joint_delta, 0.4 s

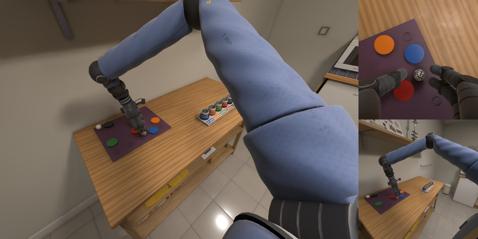R joints 115 11 -126 96 -75 21 -3, 766 -86 83, -5 -29 -96, -98 18 0, 46, tips 0 -35 177, 15 34 178, -15 33 178. Torso joints 622. Base. Head -24 40. Camera 135 -37 628, 70 -31 -64, -41 -91 0

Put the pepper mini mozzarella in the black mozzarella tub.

R498484484491518513529501t500499500i500500500m500500500 B500500500
